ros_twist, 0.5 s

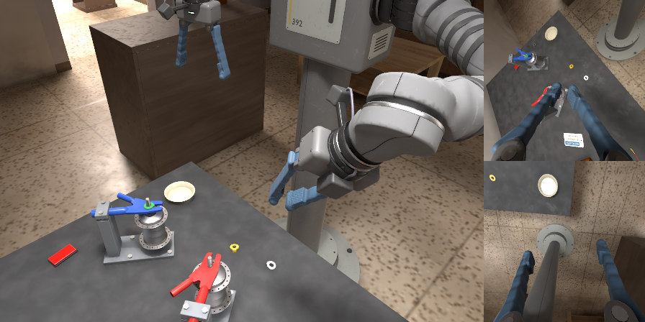R 400 -115 1063, 0 0 -100, 20 -98 0, 124. L 602 321 1038, 1 -57 -82, -63 64 -44, 14. Camera 960 582 1440, -57 -56 -60, -70 71 0

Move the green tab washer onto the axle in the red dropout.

right_twist: {linear: {x: 0.000, y: 0.000, z: 0.000}, angular: {x: 0.00, y: 0.00, z: 0.00}}
right_gripper: {position: 0.124}
left_twist: {linear: {x: 0.044, y: -0.109, z: 0.000}, angular: {x: -0.57, y: 0.14, z: 0.43}}
left_gripper: {position: 0.014}
